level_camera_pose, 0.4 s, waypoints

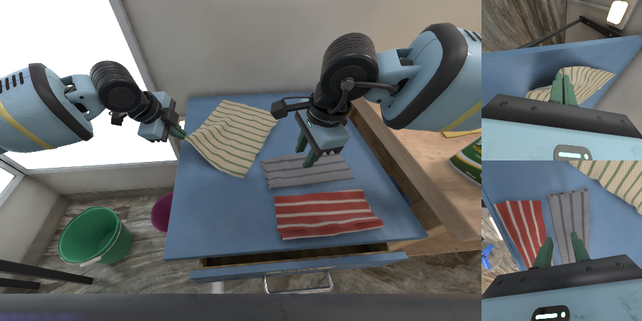R 149 337 279, -2 100 5, -22 -5 97, 35. L -172 377 390, 29 90 33, 11 -37 92, 1. Base. Head 0 52. Camera 571, 0 79 62, 100 0 0
R537584320498600505478495597035 L457594348529590533511463592001 B500500500 E500500

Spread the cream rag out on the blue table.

R524586321499600504494496600035 L457594348528590533511463592000 E500498
